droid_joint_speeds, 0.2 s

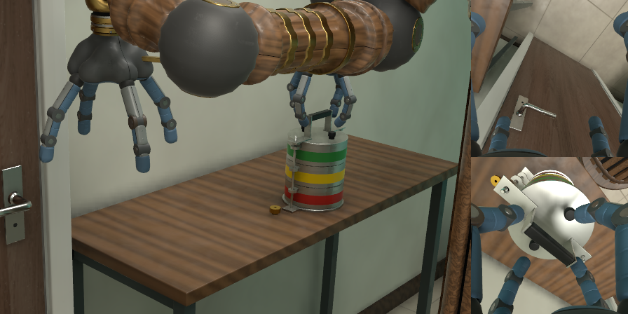R joints 59 99 -98 137 91 -78 -11, 477 -217 222, 0 0 -100, 4 100 0, 95, tips 0 -57 179, 56 0 179, 0 57 179, -56 0 179. L joints 100 93 -79 132 100 -96 16, 414 501 322, 0 0 -100, -96 29 0, 195, tips 0 110 179, 110 0 179, 0 -110 179, -110 0 179. Torso joints 406. Camera -506 1327 711, 59 -74 -32, -77 -63 4

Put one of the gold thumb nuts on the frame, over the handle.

[0.02, 0.12, 0.14, 0.00, 0.18, -0.01, -0.03, 0.54, 0.000, 0.018, 0.000, -0.013, 0.000, 0.002, 0.000, -0.013, 0.000, 0.012, 0.000, 0.000, 0.00, 0.00, 0.00, 0.00, 0.00, 0.00, 0.00, 0.00, 0.000, 0.000, 0.000, 0.000, 0.000, 0.000, 0.000, 0.000, 0.000, 0.000, 0.000, 0.000, 0.000]
